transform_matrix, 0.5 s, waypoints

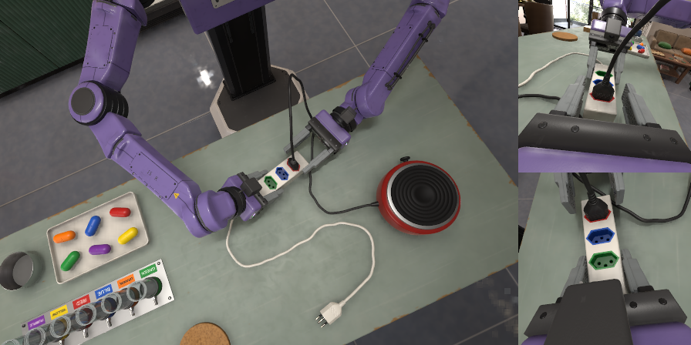R 566 -156 831, -17 69 -71, 97 24 0, 52. L 544 -69 864, 24 -96 -13, -97 -25 2, 58. Camera 729 -184 1519, -28 2 -96, 41 91 -10
right matrix: -0.168 0.972 -0.165 0.566 0.686 0.236 0.688 -0.156 0.708 0.002 -0.706 0.831; gripper: 0.052
left matrix: 0.050 -0.969 0.244 0.544 -0.126 -0.248 -0.961 -0.069 0.991 0.018 -0.134 0.864; gripper: 0.058

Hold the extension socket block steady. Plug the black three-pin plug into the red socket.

right matrix: -0.168 0.972 -0.165 0.566 0.686 0.235 0.688 -0.156 0.708 0.002 -0.707 0.831; gripper: 0.042
left matrix: 0.052 -0.969 0.242 0.521 -0.124 -0.247 -0.961 0.024 0.991 0.020 -0.132 0.907
